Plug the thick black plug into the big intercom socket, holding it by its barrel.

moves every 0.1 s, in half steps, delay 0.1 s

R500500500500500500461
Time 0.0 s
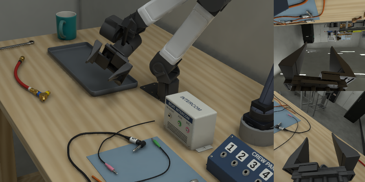C527 R478627528447534422421448532075 L575627397415533459533472410075

R504500493507498504500
R509500484519496509500
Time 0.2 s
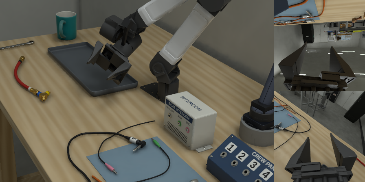C527 R478627528447534423421447531045 L575627397415533459533472410075

R523504470534492519500
R537508452547486526500
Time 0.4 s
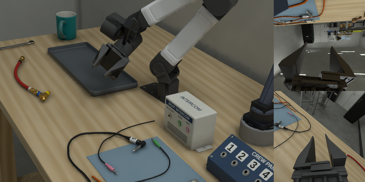C527 R479627526447537424423442526036 L575627397415533459533472410075

R548514438550478523500
R553518429547472514500
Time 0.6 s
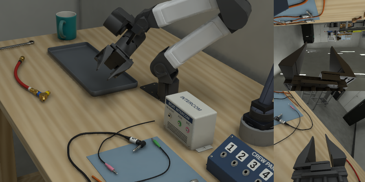C527 R483628521447545428427432511036 L575627397415533459533472410075

R552522433541470503500
R546522442537472496500
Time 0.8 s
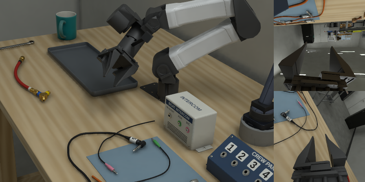C527 R489630513454555430430429490036 L575627397415533459533472410075

R541524451535474489500
R537528455535476486500
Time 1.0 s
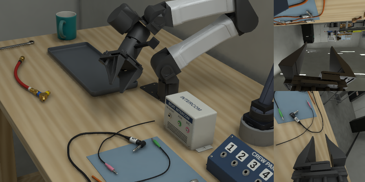C527 R492632509460562432430432479036 L575627397415533459533472410075

R536532459536476488500
R534534461537476490500
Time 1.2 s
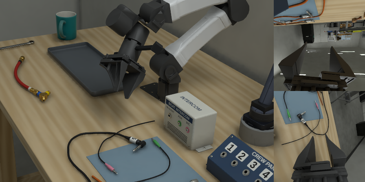C527 R496635504470573438430439462036 L575627397415533459533472410075

R533538462539478493500
R531538461542478496500
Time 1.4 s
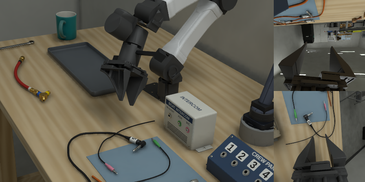C527 R499637501476579443431445453036 L575627397415533459533472410075

R530540462544480500500
R530544465543480504500
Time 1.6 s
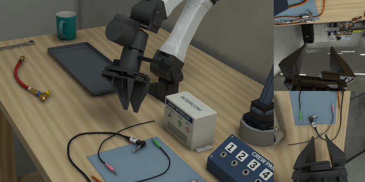C527 R502641497480586453435452441036 L575627397415533459533472410075

R527542471538482506500
R521534478530486506500
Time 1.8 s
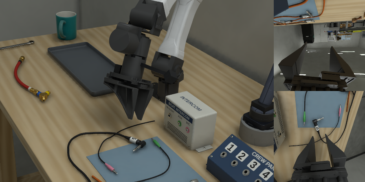C527 R505646493482592466441462429036 L575627397415533459533472410075

R514522485520492505500
hold
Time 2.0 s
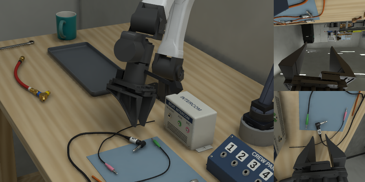C527 R506648492481594471444465425036 L575627397415533459533472410075

hold
hold
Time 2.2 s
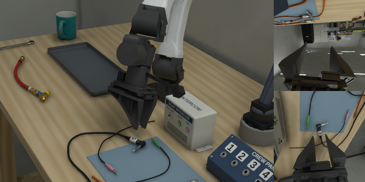C527 R507649491481594473445467423036 L575627397415533459533472410075

R499502501501500499489
R499506499
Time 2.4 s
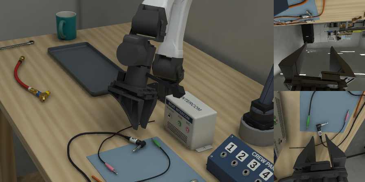C527 R507649491481594473445467423032 L575627397415533459533472410075

R498510493
R498520487500498497500
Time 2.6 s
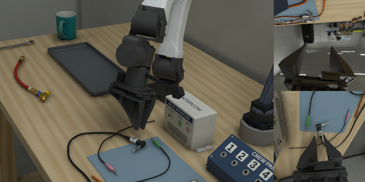C527 R507650491481595473445467423025 L575627397415533459533472410075

R495530485498498496500
R498530487
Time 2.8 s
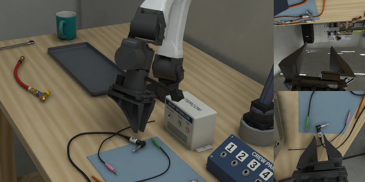C527 R506651490482595473445468423025 L575627397415533459533472410075

R498526490499498499497
R498520493
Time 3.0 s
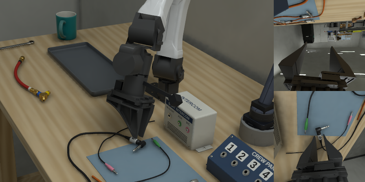C527 R506654489483595473445468423025 L575627397415533459533472410075

R498516496500498500497
R498512496
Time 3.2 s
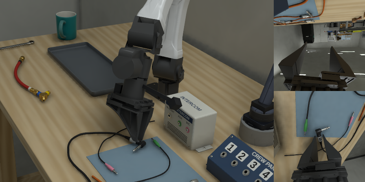C527 R506656488483595473445468423019 L575627397415533459533472410075

R500510497499500499497
R500508497
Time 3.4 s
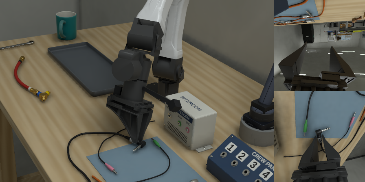C527 R506657488483595473445468423016 L575627397415533459533472410075

R500508497
R499508499500500500484
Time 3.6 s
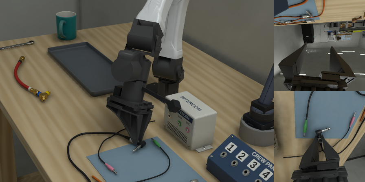C527 R506657488484595473445468423016 L575627397415533459533472410075

hold
hold
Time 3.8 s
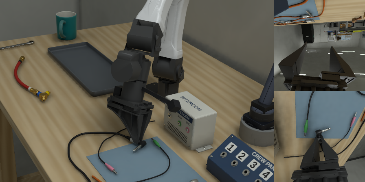C527 R506658488484595473445469423012 L575627397415533459533472410075

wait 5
R497492497496492496500
R499478499491484489500
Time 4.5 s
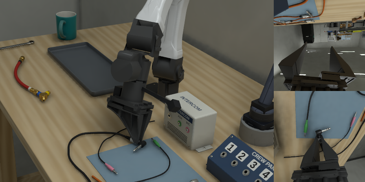C527 R506658488485595473445469423012 L575627397415533459533472410075

R497464497491468483500
R494458495491452480500
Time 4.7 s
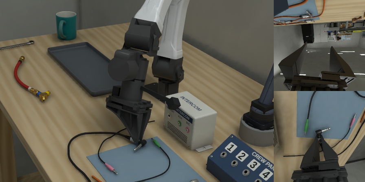C527 R506656488489595471447469421012 L575627397415533459533472410075

R493462496494442480500
R494466497497438483500
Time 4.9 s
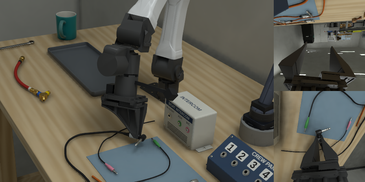C527 R506652488499595467457470415012 L575627397415533459533472410075

R494470497500436486500
R494472497501434487500
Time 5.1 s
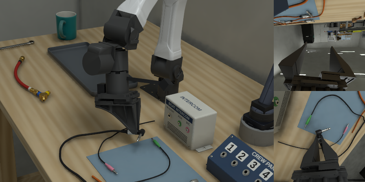C527 R505649488513594468477472407012 L575627397415533459533472410075

R494474497501432490500
R497478497503430491500
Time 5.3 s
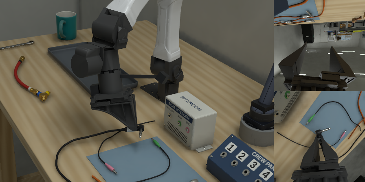C527 R504647488521594472491473404012 L575627397415533459533472410075

R499482499503432494500
R503484500501430496500
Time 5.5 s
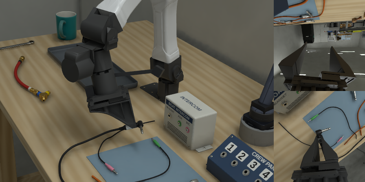C527 R504645487529593478512474404012 L575627397415533459533472410075

R504486501500430497500
R506488500500428497500
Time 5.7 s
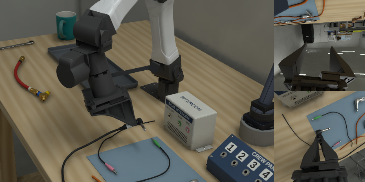C527 R504643487534593486533474409012 L575627397415533459533472410075

R507492501499430499500
R509496503496428499500
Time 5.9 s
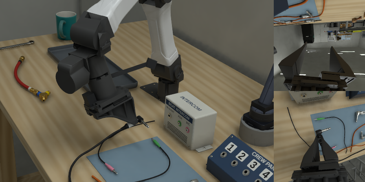C527 R504642487538593496557474422012 L575627397415533459533472410075

R510500507490428502500
R513502507484428502500
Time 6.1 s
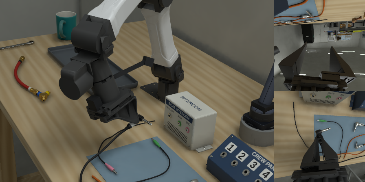C527 R505641487538593503573472438012 L575627397415533459533472410075

R516506509477430503500
R517506508473432502500
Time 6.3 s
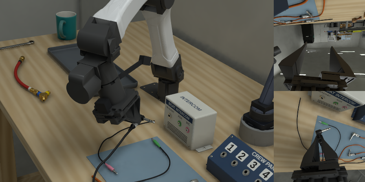C527 R507642488536593506586470458012 L575627397415533459533472410075

R519508509469434501500
R519510509467434500500
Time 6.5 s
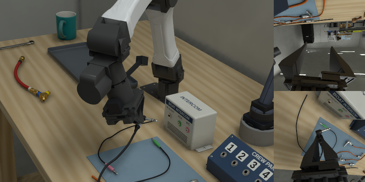C527 R508642489534594506591468475012 L575627397415533459533472410075

R521514509467434494500
R523516511469434490500
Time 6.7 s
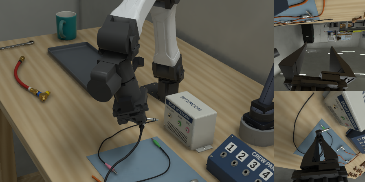C527 R510644490533594503594467504012 L575627397415533459533472410075

R523516511473440488500
R523514511477448489500
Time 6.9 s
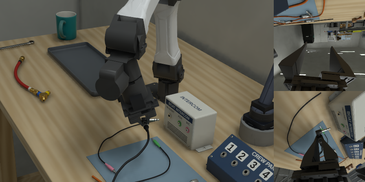C527 R512645491536593501590465526012 L575627397415533459533472410075

R519512509484460491500
R513508507490470493500
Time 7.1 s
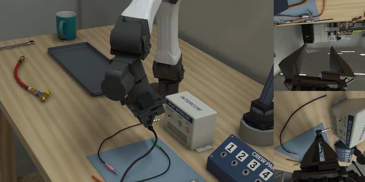C527 R514647492539592501583465543012 L575627397415533459533472410075

R509504503493482496500
hold
